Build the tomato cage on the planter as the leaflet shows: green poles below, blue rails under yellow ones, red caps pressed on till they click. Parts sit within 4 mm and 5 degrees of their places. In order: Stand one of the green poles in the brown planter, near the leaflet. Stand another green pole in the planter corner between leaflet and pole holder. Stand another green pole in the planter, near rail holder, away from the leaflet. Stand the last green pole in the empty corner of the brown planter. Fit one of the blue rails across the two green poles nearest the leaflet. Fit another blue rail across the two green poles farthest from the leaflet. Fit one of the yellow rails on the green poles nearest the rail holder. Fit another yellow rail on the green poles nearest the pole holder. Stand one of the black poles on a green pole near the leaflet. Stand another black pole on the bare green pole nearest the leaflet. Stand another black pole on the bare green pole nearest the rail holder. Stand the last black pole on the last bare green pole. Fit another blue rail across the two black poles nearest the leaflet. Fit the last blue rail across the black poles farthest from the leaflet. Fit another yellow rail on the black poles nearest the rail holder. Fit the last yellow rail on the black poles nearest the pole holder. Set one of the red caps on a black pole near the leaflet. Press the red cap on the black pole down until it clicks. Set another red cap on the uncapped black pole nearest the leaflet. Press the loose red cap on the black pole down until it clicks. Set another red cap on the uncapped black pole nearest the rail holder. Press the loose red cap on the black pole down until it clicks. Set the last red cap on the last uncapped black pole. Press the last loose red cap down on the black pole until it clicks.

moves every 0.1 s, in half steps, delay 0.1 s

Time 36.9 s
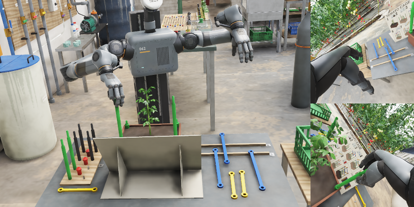C524 R447645592500597477547480414030t517524624i526570625m506570624r487541566e376636684 L595625657500600500478499598096t517513622i529394623m506393625r482393621e613620758

R500498500
hold
R500494500
R500476500
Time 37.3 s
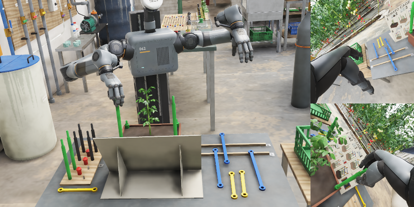C524 R447645592500597477547480414029t517524624i526570625m506570624r487541566e376636684 L595625657500600500478499598096t517513622i529394623m506393625r482393621e613620758

R500450500
R500426500
R492416499
R455450493504506499500
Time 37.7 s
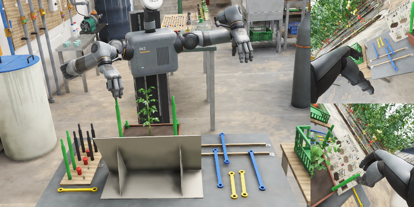C524 R447633592500597477547479414029t517524624i526570625m506570624r487541567e377633682 L595625657500600500478499598096t517513622i529394623m506393625r482393621e613620758

R419498486506510498500e476486528
R402534482507512496500e466492544
R402548482509512498500e472498539
R405554482507512499500
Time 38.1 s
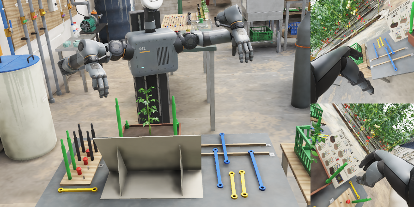C524 R430634589501598482540483410029t517524624i526570625m506570624r487541567e374629686 L595625657500600500478499598096t517513622i529394623m506393625r482393621e613620758

R408554483507512499500
R411556483509514498500
R409558484509514498500
R409562484507512499500
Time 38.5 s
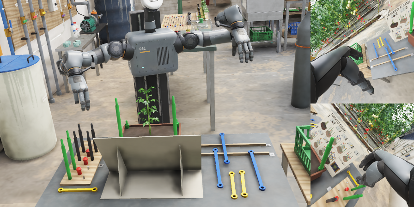C524 R410646586501599488531488406029t517524624i526570625m506570624r487541567e369630693 L595625657499600500478499598096t517513622i529394623m506393625r482393621e613620758

R415564485506512498500
R425572487506512498500
R437578487506512498500
R462580492
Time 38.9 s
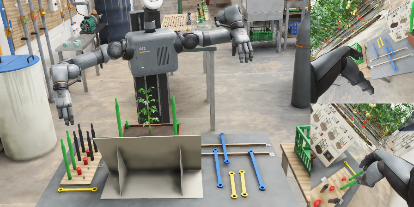C524 R392661583502600493522492403029t517524624i526570625m506570624r487541567e368634696 L595625657499600500478499598096t517513622i529394623m506393625r482393621e613620758

R489578499
R501564502
R501546502
R500526500
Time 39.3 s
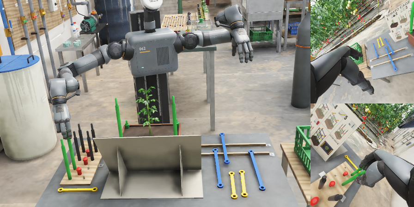C524 R389676583502600494520493402029t517524624i526570625m506570624r487541567e369640697 L595625657500600500478499598096t517513622i529394623m506393625r482393621e613620758

hold
hold
hold
hold
hold
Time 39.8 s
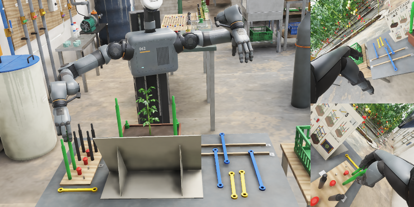C524 R389678583502600494520493402029t517524624i526570625m506570624r487541567e369641698 L595625657500600500478499598096t517513622i529394623m506393625r482393621e613620758

hold
hold
R501518502t500505500i500496500m500495500
R500536503
R498530501t500505500i500495500m500495500
